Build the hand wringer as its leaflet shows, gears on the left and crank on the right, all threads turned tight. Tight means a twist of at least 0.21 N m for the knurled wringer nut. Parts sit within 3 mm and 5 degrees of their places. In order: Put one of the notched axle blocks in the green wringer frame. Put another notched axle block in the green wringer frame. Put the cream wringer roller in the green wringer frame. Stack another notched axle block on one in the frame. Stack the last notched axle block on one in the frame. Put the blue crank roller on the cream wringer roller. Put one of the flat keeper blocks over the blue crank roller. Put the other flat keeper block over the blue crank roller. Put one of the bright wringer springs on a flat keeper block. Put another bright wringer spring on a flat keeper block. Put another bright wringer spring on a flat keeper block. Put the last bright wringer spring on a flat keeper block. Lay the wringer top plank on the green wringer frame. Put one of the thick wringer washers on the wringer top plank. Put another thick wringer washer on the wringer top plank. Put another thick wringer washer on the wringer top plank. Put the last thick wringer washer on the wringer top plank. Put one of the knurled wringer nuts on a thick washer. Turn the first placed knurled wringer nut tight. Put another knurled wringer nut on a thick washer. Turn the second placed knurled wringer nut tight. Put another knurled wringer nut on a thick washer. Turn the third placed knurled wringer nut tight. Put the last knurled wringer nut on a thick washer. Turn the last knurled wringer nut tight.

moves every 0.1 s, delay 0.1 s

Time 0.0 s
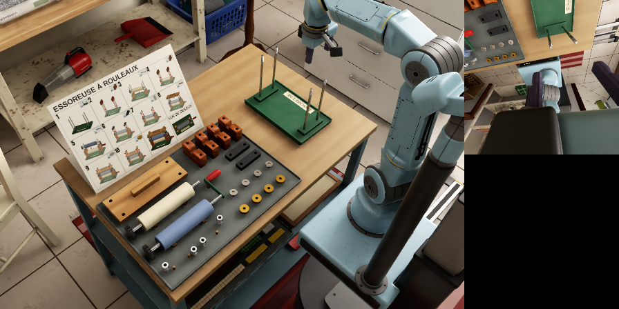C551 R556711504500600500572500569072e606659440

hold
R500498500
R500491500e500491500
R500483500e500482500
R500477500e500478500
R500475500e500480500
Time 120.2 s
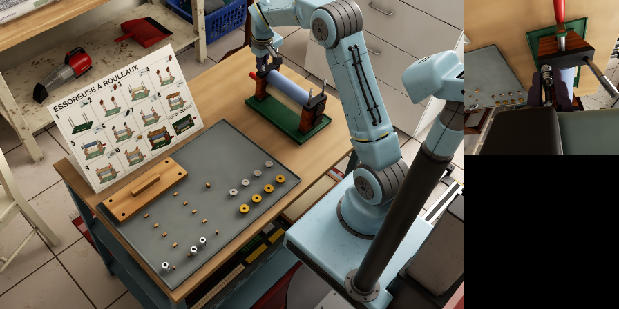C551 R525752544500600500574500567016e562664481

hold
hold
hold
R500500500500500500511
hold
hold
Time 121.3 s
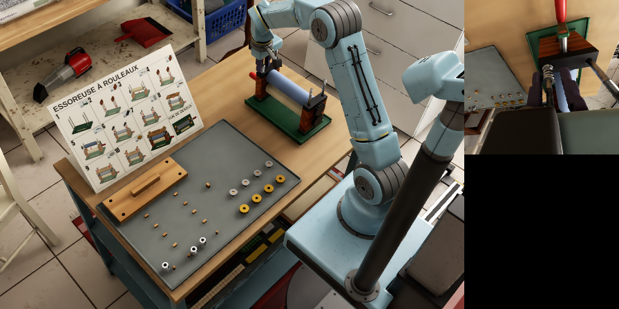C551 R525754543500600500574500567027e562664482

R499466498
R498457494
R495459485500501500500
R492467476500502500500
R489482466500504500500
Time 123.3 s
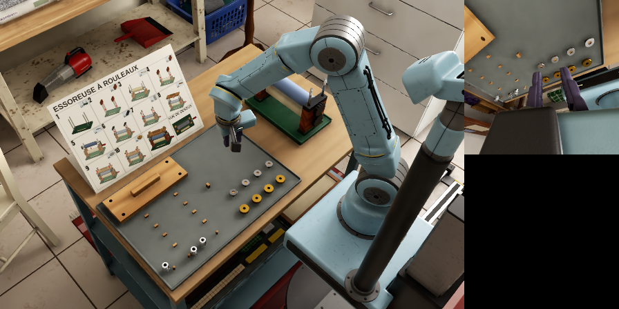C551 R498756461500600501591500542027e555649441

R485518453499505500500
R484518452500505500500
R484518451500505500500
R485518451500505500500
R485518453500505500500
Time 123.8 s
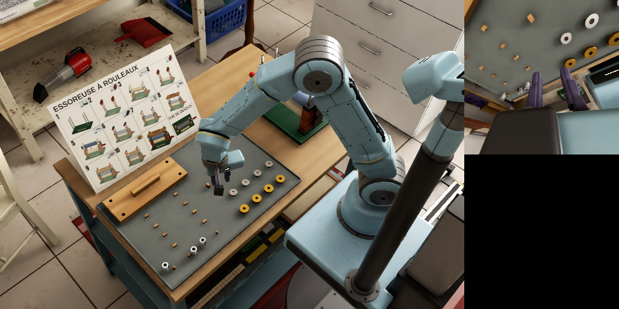C551 R489766435500600500594500533027e544653431

R484518453500505500500
R485518452499505500500
R485517453499505500500
R488514460500504500500
R491511471500503500500
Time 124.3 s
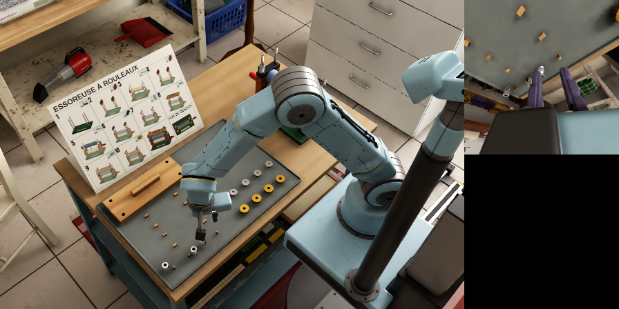C551 R481776409501600500597499524027e533661416

R494507482
R497504490500501501500
R499502496
hold
R500500500
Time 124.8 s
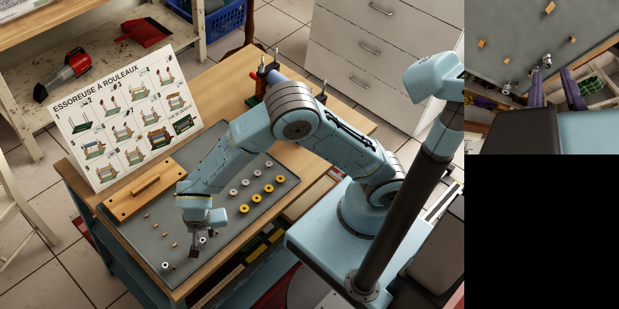C551 R479779402500600500598500521027e530664409

hold
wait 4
R499509500
R499518500
R500519500
R502514501
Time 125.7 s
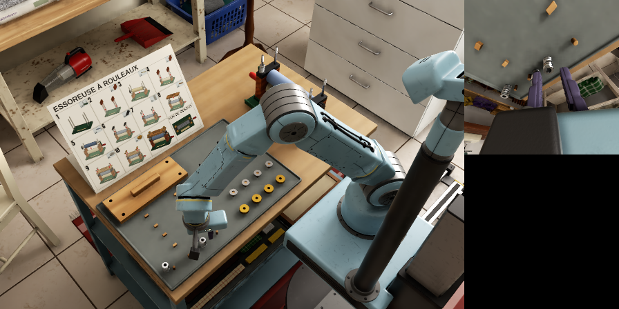C551 R479783402500600500598500521027e528667409

R501508501
R501505500
hold
hold
hold
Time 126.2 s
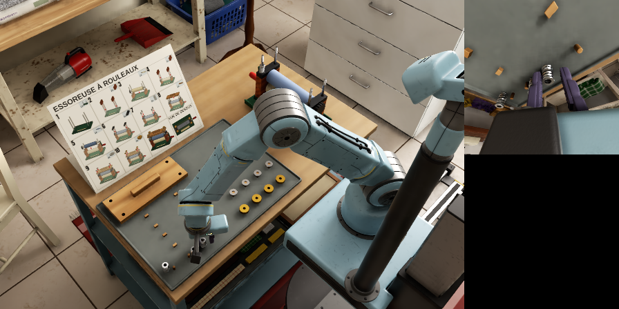C551 R479787402500600500598500521027e526669409

R500500500500500500473
hold
hold
hold
hold
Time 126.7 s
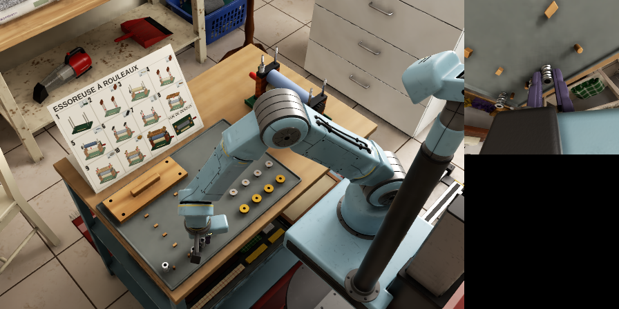C551 R479787402500600500598500521016e526669409

hold
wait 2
R500487501
R501474503
R504464510500499500500
R507462520500498499500
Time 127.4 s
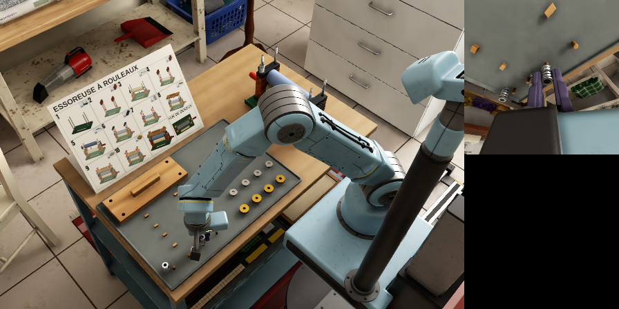C551 R479782402500600500598500521015e529666409

R511465532500497500500
R515472540500496500500
R516479545500496500500
R516484547500495499500
R517486547500495499500
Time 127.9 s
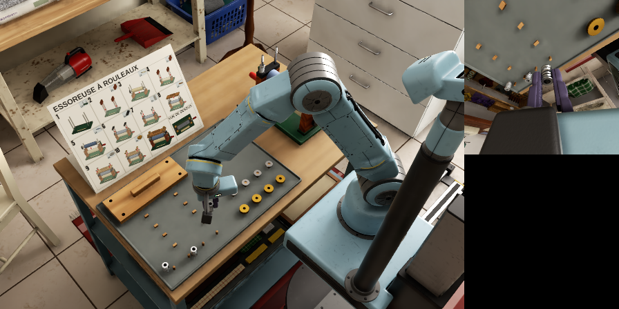C551 R486765420500600500596500527015e542654421

R517486548500496500500
R518487548500496500500
R517487549500495500500
R517487549500495500500
R517487547501496500500
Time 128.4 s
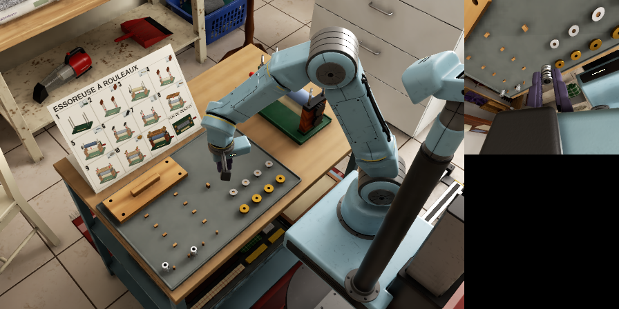C551 R495757446500600499593500536015e552649433

R517487547501496500500
R517487547500495500500
R517487548500495500500
R517487548501496500500
R517487548500496500500
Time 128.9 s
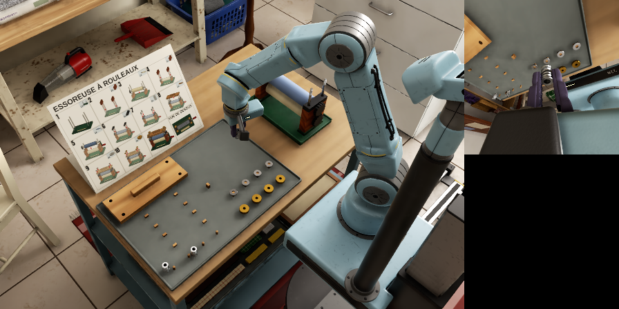C551 R505750472500600500590500544015e560647442

R517487547500496500500
R517487547500495500500
R517487547500495500500
R517487548501496500500
R517487547501496500500
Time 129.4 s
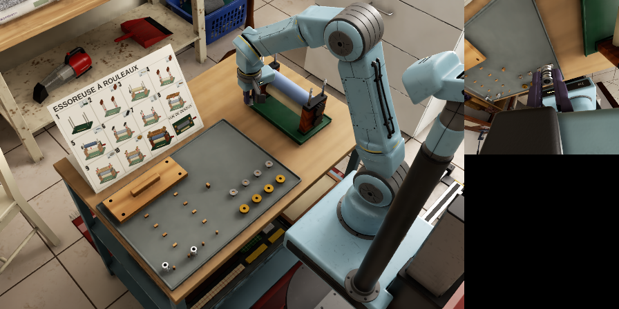C551 R515743499500600499586500552015e565648451

R517487547500495500500
R517487548500495500500
R517487548500496500500
R517487547500496500500
R517488548501495500500
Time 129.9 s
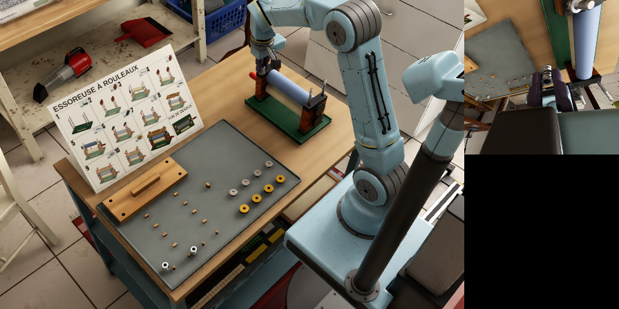C551 R524735525500600500581500559015e566651463

R517488548501495500500
R516490546500496500500
R515494543500496500500
R512500533
R508504521500498500500
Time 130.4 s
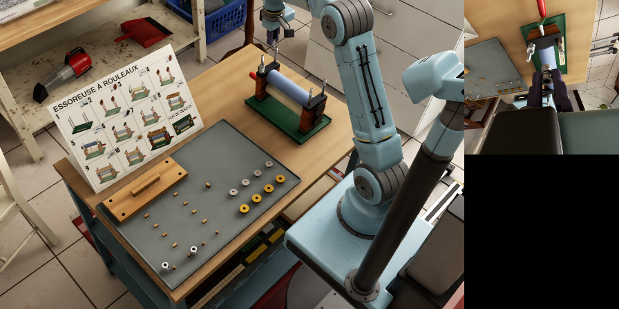C551 R533730550500600500575500566015e567660478

R503505509
R501504503
R500502501
R500501500
hold
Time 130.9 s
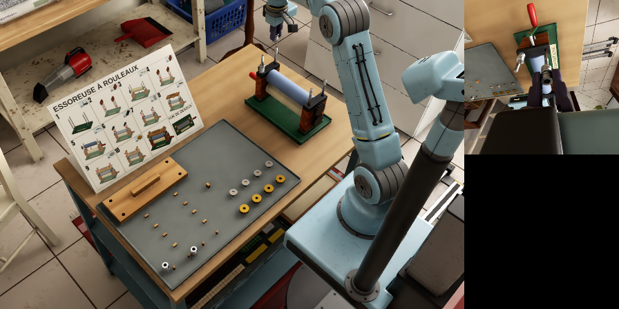C551 R535732556500600500574500567015e567663483

hold
hold
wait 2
R503505496
R506511492
R504510495
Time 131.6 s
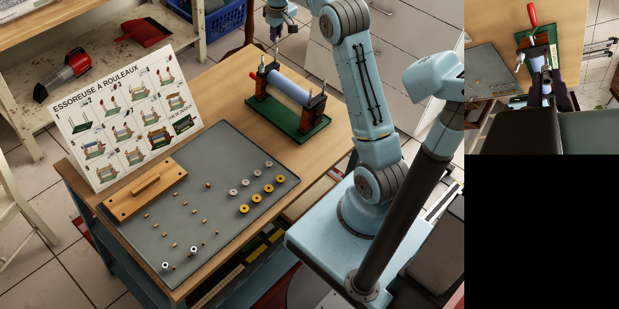C551 R536733555500600500574500567015e567663483

R501508500
R500507502
R500508500
R500514499
R500521500
